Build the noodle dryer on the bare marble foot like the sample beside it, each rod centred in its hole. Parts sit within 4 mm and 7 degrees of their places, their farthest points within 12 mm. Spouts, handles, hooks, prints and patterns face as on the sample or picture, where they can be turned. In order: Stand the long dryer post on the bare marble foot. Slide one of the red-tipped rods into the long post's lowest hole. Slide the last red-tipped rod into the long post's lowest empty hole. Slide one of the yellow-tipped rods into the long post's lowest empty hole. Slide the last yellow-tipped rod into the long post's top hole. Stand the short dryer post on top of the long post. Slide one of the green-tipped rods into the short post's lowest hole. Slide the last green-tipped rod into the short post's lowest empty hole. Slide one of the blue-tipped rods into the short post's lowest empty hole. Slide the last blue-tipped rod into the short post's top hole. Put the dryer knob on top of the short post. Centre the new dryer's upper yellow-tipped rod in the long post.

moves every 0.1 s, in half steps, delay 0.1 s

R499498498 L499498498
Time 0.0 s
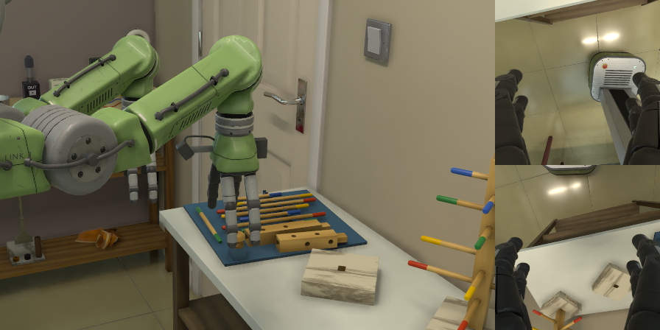C521 R497617504500600500476500597126t518426647i518574647m482574647r482426647e446570448 L450630572500600500524500403126t518574647i518426647m482426647r482574647e398587519

R501504496500498500500 L502498506
R502514491500494500500 L507498517
R506532484500488500500t500506500i500494500m500494500r500506500 L513500540500496500500
R512554476500482500500t500512500i500489500m500489500r500511500 L520500565500494500500
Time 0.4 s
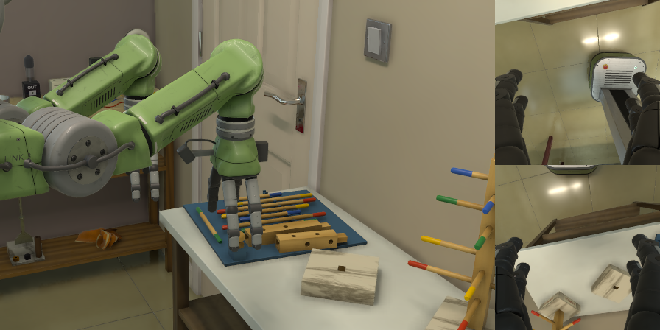C521 R498619503500600500473500596126t518426647i518573647m482573647r482427647e446570448 L451630575500600500525500403126t518574647i518426647m482426647r482574647e399587520

R517570470500478500500t500511500i500489500m500489500r500511500 L513498582502492499500
R517578466500474500500t500509499i500489499m500489499r500510499 L495496585502492499500
R517578466500474500500t500506500i500489500m500489500r500511500 L467498576502490499500
R515572467501474498500t500505500i500489500m500489500r500511500 L443496562502486499500
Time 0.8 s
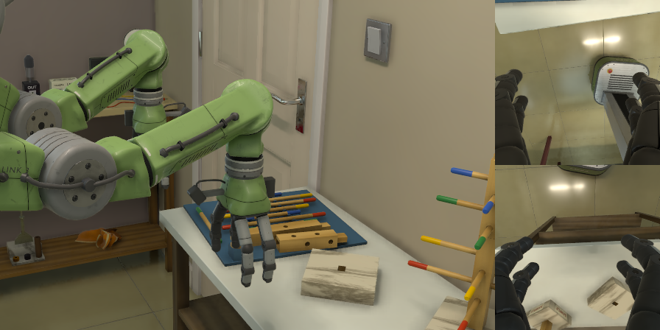C521 R502635497499600500457500590102t518441647i518558647m482558647r482441647e446576445 L452631592500600499530499405126t518574647i518426647m482426647r482574647e407586531

R511556472501480498500t500505500i500488500m500488500r500512500 L439496542502488499500
R507538479499488498500t500507500i500489500m500489500r500511500e498510494 L453496524502492499500e492510508
R503518489500494500500t500508500i500489500m500489500r500511500 L474498510
R501506496t500509500i500488500m500488500r500512500 L490500503
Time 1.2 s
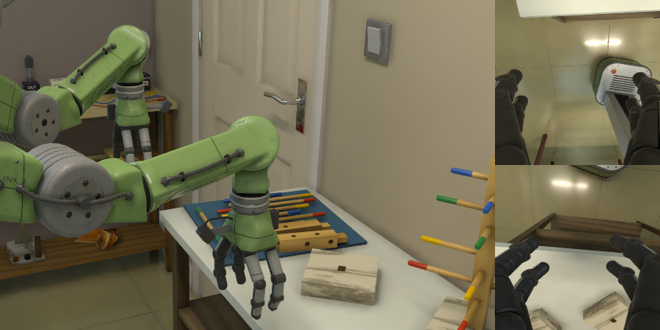C521 R504645493500600500446500584080t518448647i518545647m482545647r482455647e445580443 L441630601500600500537500407126t518574647i518426647m482426647r482574647e406586535

Rt500509500i500488500m500488500r500512500
Rt500509500i500488500m500488500r500512500 L499498498
Rt500508500i500495500m500495500r500505500
Rt500511500i500494500m500494500r500505500
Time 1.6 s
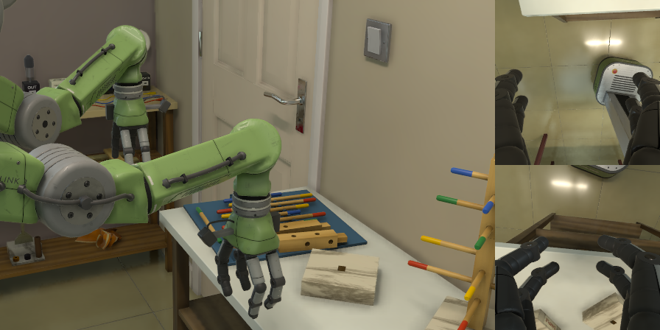C521 R504646493499600500446500584053t518461647i518530647m482530647r482469647e446581443 L441630601500600500537500407126t518574647i518426647m482426647r482574647e406587535

R497498497t500512500r500504500
R496496495t500505499i500491498m500491498r500509498 L496496495
Rt500501500i500499500m500499500r500502500
Rt500503499i500497499m500497499r500503499
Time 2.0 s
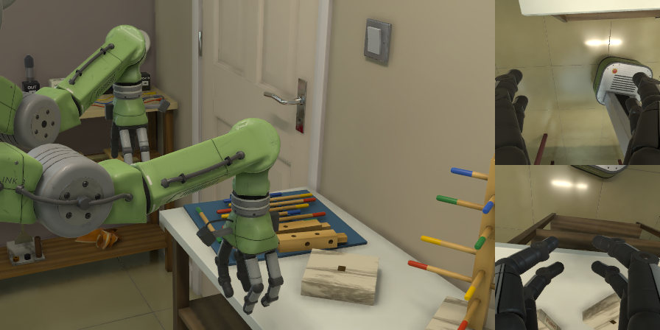C521 R504645492499600500446500584038t518470646i518524646m482524646r482475646e445581442 L441630601500600500537500407126t518574647i518426647m482426647r482574647e406587535

Rt500515497i500483495m500483495r500517495
Rt500501500i500502500m500502500r500498500
Rt500498501
B500503499
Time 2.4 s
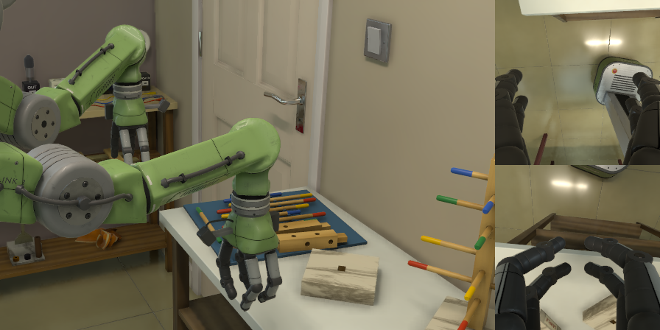C521 R504645492499600500446500584027t518476646i518519645m482519645r482481645e445581442 L441630601500600500537500407126t518574647i518426647m482426647r482574647e406587534

B501508498
B503515496
B504522494
B505528492
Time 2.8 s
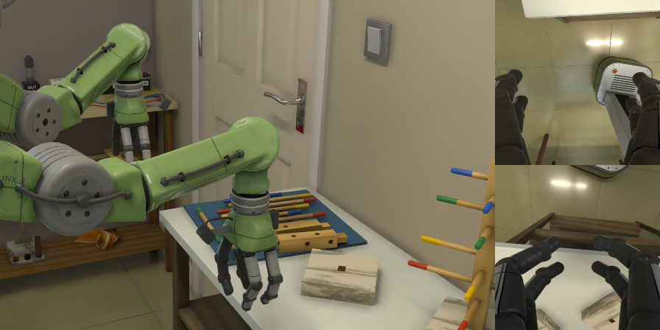C521 R504645495499600501446499584037t518473646i518526646m482526646r482474646e445581445 L441630603500600501537500407126t518574647i518426647m482426647r482574647e406587537

B505534491
L497502503 B506540489
B507545488
B509549486
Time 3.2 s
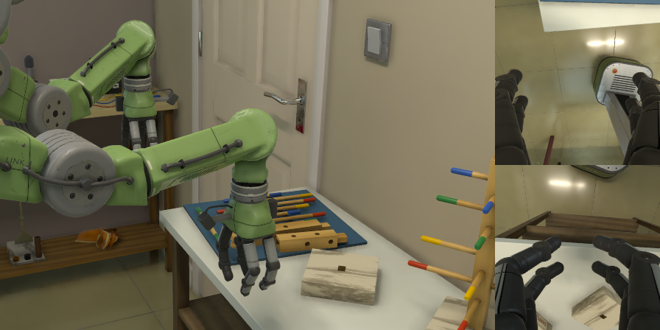C521 R504645507499600500449499586037t518473646i518526646m482526646r482473646e443581458 L444630618500600500534500406126t518574647i518426647m482426647r482574647e406587551

B509553486
B510556484
B510559484
B510561483
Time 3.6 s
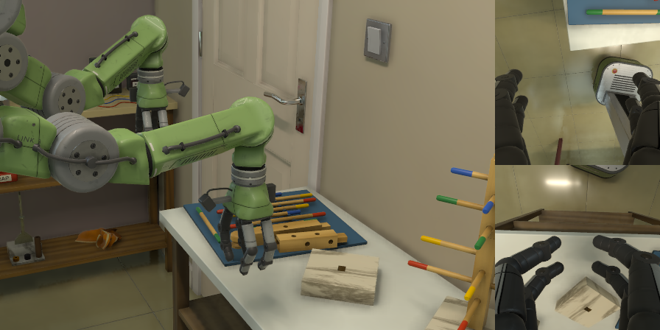C521 R504645525499600500453499588037t518473646i518526646m482526646r482473646e441580478 L449630638500600500530500404126t518574647i518426647m482426647r482574647e409587572

B510563483
B511564482
B511564482
B511563483
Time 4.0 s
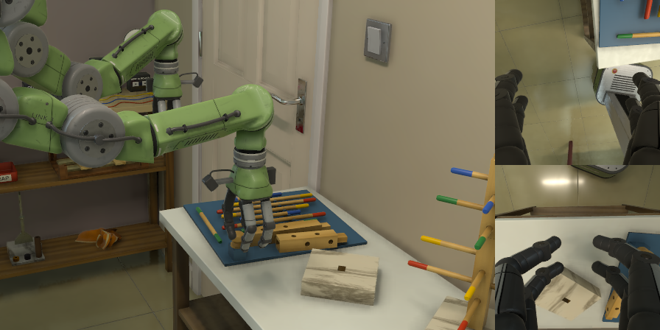C521 R505645546499600500457500590037t518473646i518526646m482526646r482473646e440581502 L456630662500600500525500403126t518574647i518426647m482426647r482574647e412587598

B511562483
B510560484
B509557484
B509553485
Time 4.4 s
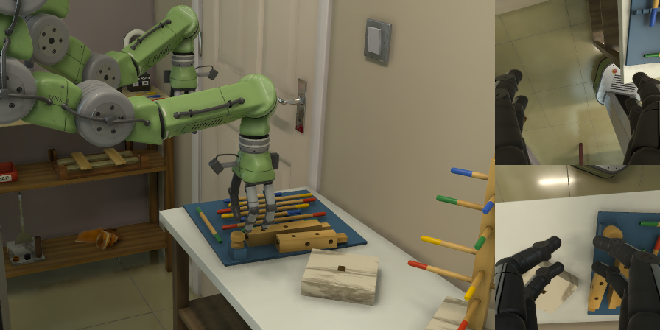C521 R507646569499600500462500593037t518473646i518526646m482526646r482473646e440581531 L465630688500600500519500402126t518574647i518426647m482426647r482574647e418587629

B509549486
B508545488
B507540489
B506535490
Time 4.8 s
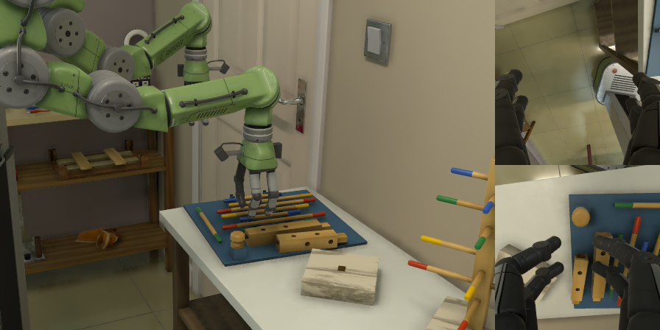C521 R510645584499600500466500594037t518473646i518526646m482526646r482473646e441581548 L472630704500600500516500401126t518574647i518426647m482426647r482574647e423587647

B504529492
B503523494
B502516496
B502510497
